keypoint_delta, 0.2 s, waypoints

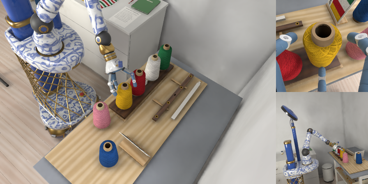R -5 840 602, 40 63 -67, -91 36 -21, 105, tips 0 -61 146, 53 31 146, -51 30 147. Base. Camera 1794, 7 82 57, 100 -8 0

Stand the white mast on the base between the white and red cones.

R499494501496502499504499501t500501500i499499500m499501500 B500500500
